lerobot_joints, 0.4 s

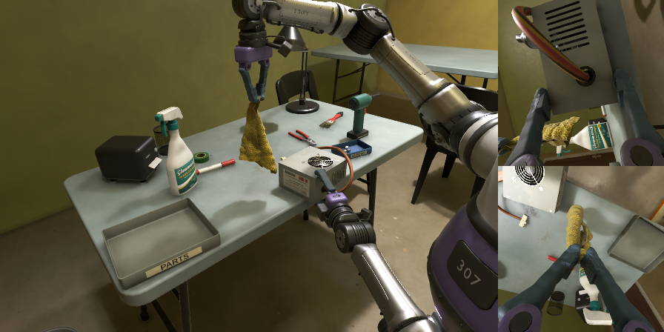R joints -35 138 49 70 -55 104 -113, 507 -394 314, 0 0 -100, 77 64 0, 2. L joints 48 -12 -83 79 -140 6 -83, 347 -353 43, 9 -100 0, 0 0 -100, 87. Torso joints 39. Camera 582 389 548, -5 -88 -48, -99 9 -7
{"right_j1.pos": -35.4, "right_j2.pos": 137.8, "right_j3.pos": 48.7, "right_j4.pos": 69.7, "right_j5.pos": -55.0, "right_j6.pos": 103.7, "right_j7.pos": -112.6, "right_grip.pos": 2, "left_j1.pos": 48.4, "left_j2.pos": -11.8, "left_j3.pos": -82.8, "left_j4.pos": 78.7, "left_j5.pos": -140.3, "left_j6.pos": 5.7, "left_j7.pos": -83.1, "left_grip.pos": 87, "t1.pos": 38.5}

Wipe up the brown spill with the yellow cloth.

{"right_j1.pos": -35.4, "right_j2.pos": 137.8, "right_j3.pos": 48.7, "right_j4.pos": 69.7, "right_j5.pos": -55.0, "right_j6.pos": 103.7, "right_j7.pos": -112.6, "right_grip.pos": 0, "left_j1.pos": 48.4, "left_j2.pos": -11.8, "left_j3.pos": -82.8, "left_j4.pos": 78.8, "left_j5.pos": -140.3, "left_j6.pos": 5.7, "left_j7.pos": -83.1, "left_grip.pos": 78, "t1.pos": 38.5}
